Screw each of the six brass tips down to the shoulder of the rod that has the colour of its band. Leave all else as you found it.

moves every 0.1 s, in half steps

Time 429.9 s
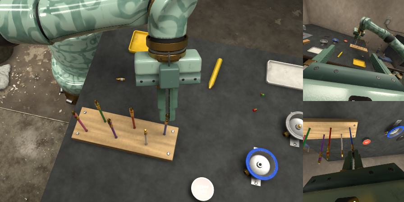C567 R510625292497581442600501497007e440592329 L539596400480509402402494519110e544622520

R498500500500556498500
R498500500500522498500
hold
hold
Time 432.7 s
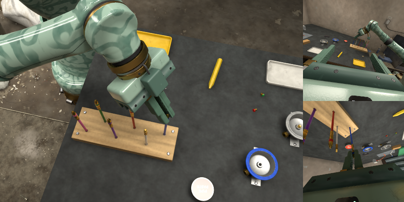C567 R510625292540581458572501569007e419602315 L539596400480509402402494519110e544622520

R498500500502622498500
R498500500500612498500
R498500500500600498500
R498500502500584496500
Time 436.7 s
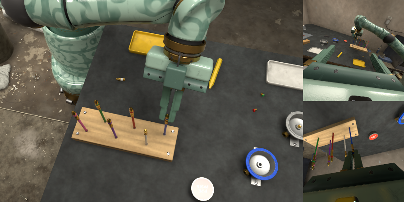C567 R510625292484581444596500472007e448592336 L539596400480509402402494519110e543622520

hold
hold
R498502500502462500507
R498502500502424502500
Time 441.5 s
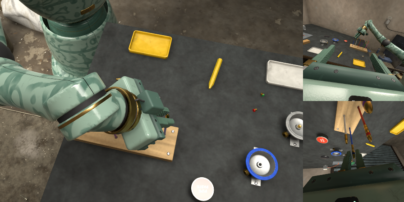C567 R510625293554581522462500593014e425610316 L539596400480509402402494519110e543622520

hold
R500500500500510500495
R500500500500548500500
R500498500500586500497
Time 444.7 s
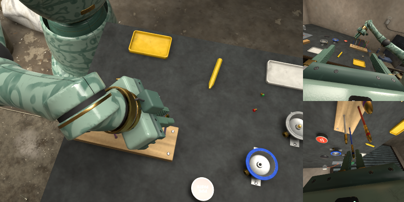C567 R510625293554581523461500592014e424610316 L539596400480509402402494519110e544622519

R500500498500548500495
R500500498500592500500
R496498498500616500497
R498498500502622498500
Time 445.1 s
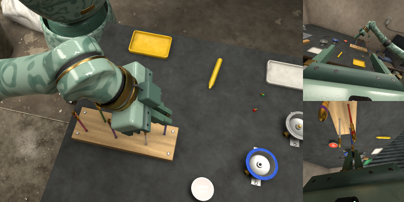C567 R510625293557582491514501599008e415610313 L539596400480509402402494519110e543622519

R498498500502622498500
R498500500502622498500
R498500500502622498500
R498500500502622498500
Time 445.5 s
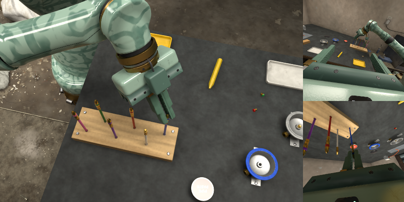C567 R510625292529581450586501551007e423597318 L539596400480509402402494519110e544622519

R498500500502614498500
R498500500500602498500
R498500502500584498500
R498500502500550498500
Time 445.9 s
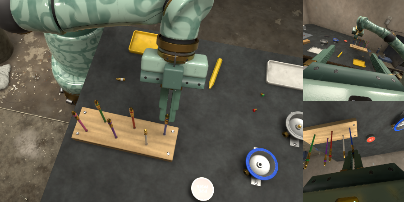C567 R510625292491581442599501485007e446591334 L539596400480509402402494519110e544622519

hold
hold
hold
R498500500500460500507
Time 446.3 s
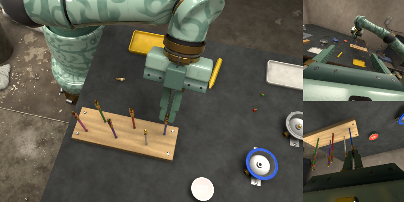C567 R510625292484581444596500472007e448591337 L539596400480509402402494519110e544622519

R500500500500422500500
R498498500500400500500
R500498502500388500500e388538422
R502498502500378500500
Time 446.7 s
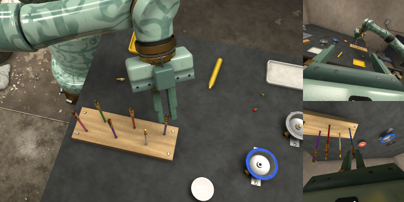C567 R510626292520581445594500535014e427594321 L539596400480509402402494519110e543622519

R500496500500374500500
R500498500498374500500
R500498500498374500500
R500498500498378500500
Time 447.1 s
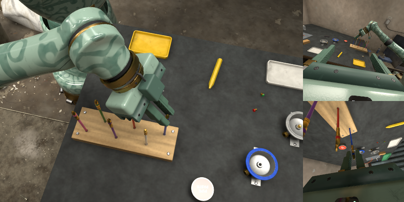C567 R510626293555582482530500595014e414608313 L539596400480509402402494519110e544622519

R500498502500384500500
R500498504500398498500
R500498504500440498500
hold
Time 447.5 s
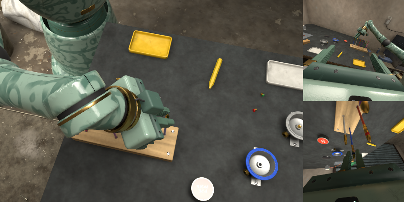C567 R510625293555581522463499593014e423610315 L539596400480509402402494519110e544622519

hold
R498500500
R500500500498514500495
R500498498498552500500
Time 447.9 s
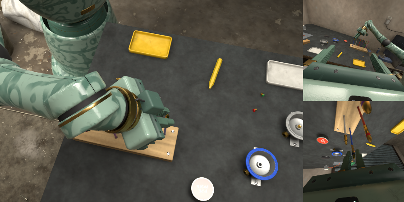C567 R510625293555581520466500594009e423610315 L539596400480509402402494519110e543622519

R496496498498588500497
R496498498500610498500
R496498500502620498500
R496498500502622498500
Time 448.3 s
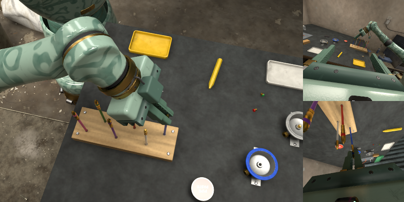C567 R510625292554581477538501592008e414607313 L539596400480509402402494519110e544622520

R496500502502622498497
R496500502504624498500
R496500502504622498500
R496500502502610500500
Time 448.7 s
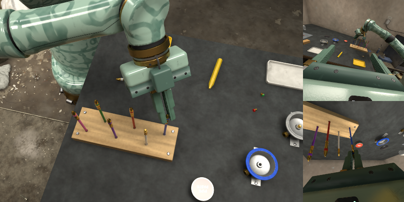C567 R510625292516581444596501529007e429593322 L539596400480509402402494519110e544622519

R496500502500600500500
R496500502500582498500
R498500504500548498500
hold
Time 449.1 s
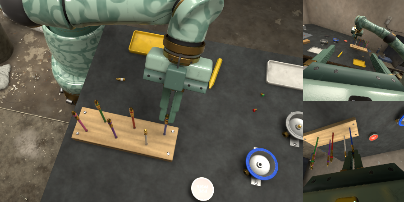C567 R510625292483581444596501472007e448591337 L540597400480509402402494519110e544622519

hold
R498500502
R498500502500500500500
R498500502500490500507
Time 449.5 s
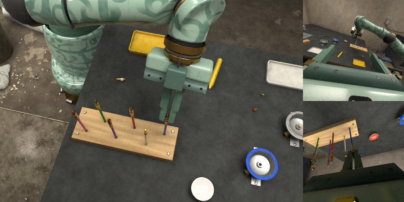C567 R510625292483581444596501471007e449591337 L539596400480509402402494519110e543622520

R498500502500456500500
R498498502500424500500
R498496500500404500500
R500498500500388500500e386540422
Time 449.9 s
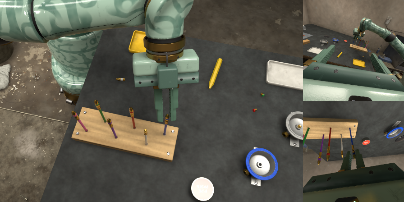C567 R510625292510581442598501517014e433592324 L539596400480509402402494519110e543622519

R502498500500378500500
R500496502500376500500
R500498500498376500500
R500498500498376500500
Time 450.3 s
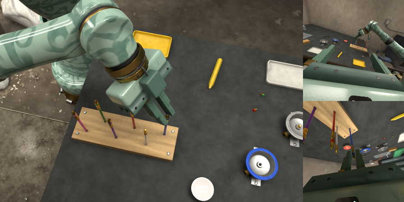C567 R510625293550581471549501587014e414605313 L539596400480509402402494519110e543622520

R500498500500378500500
R500498500500382500500
R500500502500402498500
R500500504498444498500
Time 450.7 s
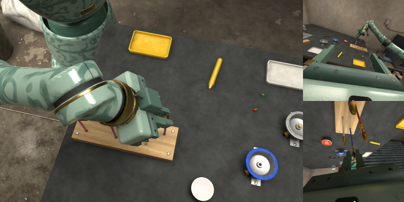C567 R510625293556581518469500595014e421610315 L539596400480509402402494519110e543622520

hold
hold
hold
R500498498502546500495
